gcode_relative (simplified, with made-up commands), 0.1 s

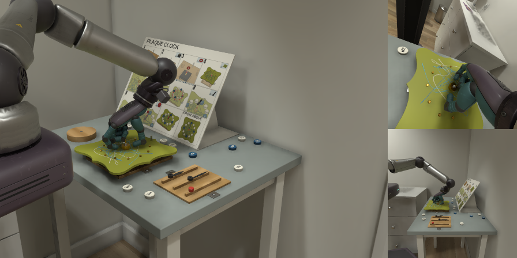R 465 115 33, 0 0 -100, -83 55 0, 24, tips 16 19 107, 16 74 108, 6 44 74, -10 40 66, -21 39 59. Base. Camera -263 -646 507, 75 55 -37, 59 -81 2

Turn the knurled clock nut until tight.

G91 G1 X-0.4 Y0.1 Z0.0 A0.1 B0.0 C10.8 S24.5
